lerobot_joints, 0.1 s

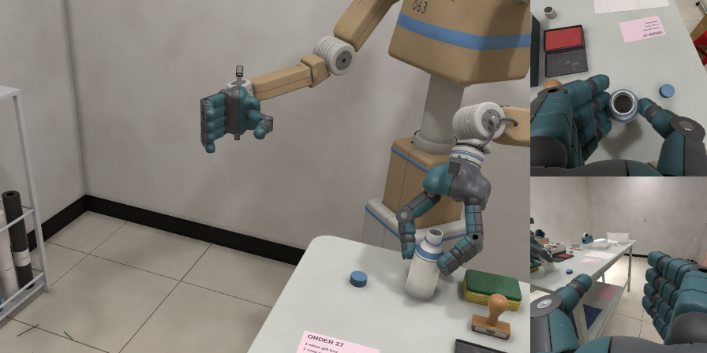R joints 32 2 50 101 -58 -11, 672 43 159, 42 91 0, 91 -42 -1, 89, tips 0 -59 180, 43 56 184, 14 56 184, -14 56 184, -43 56 184. L joints -7 43 110 15 -71 140, 474 537 84, 51 35 -79, 57 -82 0, 42, tips 0 43 179, 43 -25 183, 14 -25 183, -14 -25 183, -43 -24 183. Torso joints 708. Camera 1120 1140 638, -39 -80 -45, -91 41 5
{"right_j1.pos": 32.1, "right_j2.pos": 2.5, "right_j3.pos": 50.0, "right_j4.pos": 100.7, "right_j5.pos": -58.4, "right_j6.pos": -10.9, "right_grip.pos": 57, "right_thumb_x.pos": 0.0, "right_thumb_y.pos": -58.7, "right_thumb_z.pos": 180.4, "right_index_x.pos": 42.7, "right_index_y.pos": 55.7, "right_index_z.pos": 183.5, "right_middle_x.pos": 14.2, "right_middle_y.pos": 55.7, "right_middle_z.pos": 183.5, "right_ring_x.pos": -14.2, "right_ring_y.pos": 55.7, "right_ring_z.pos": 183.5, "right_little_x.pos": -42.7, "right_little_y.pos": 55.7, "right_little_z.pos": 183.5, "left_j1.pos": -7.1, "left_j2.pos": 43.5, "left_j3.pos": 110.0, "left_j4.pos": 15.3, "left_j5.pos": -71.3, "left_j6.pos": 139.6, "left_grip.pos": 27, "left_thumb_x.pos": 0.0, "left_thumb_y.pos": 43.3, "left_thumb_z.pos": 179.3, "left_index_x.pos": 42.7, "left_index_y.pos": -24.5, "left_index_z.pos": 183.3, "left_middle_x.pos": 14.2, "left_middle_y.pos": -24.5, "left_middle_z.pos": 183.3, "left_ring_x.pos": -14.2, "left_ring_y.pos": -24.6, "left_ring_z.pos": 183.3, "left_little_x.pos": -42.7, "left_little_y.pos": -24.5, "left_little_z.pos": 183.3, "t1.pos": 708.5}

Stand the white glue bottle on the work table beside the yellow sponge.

{"right_j1.pos": 32.1, "right_j2.pos": 2.4, "right_j3.pos": 50.0, "right_j4.pos": 100.6, "right_j5.pos": -58.3, "right_j6.pos": -10.9, "right_grip.pos": 57, "right_thumb_x.pos": 0.0, "right_thumb_y.pos": -59.3, "right_thumb_z.pos": 180.4, "right_index_x.pos": 42.7, "right_index_y.pos": 56.0, "right_index_z.pos": 183.5, "right_middle_x.pos": 14.2, "right_middle_y.pos": 57.0, "right_middle_z.pos": 183.5, "right_ring_x.pos": -14.2, "right_ring_y.pos": 56.0, "right_ring_z.pos": 183.5, "right_little_x.pos": -42.7, "right_little_y.pos": 56.0, "right_little_z.pos": 183.5, "left_j1.pos": -7.1, "left_j2.pos": 43.4, "left_j3.pos": 109.7, "left_j4.pos": 15.3, "left_j5.pos": -71.2, "left_j6.pos": 139.5, "left_grip.pos": 29, "left_thumb_x.pos": 0.0, "left_thumb_y.pos": 44.8, "left_thumb_z.pos": 179.3, "left_index_x.pos": 42.7, "left_index_y.pos": -26.0, "left_index_z.pos": 183.3, "left_middle_x.pos": 14.2, "left_middle_y.pos": -26.0, "left_middle_z.pos": 183.3, "left_ring_x.pos": -14.2, "left_ring_y.pos": -26.0, "left_ring_z.pos": 183.3, "left_little_x.pos": -42.7, "left_little_y.pos": -25.9, "left_little_z.pos": 183.2, "t1.pos": 708.4}
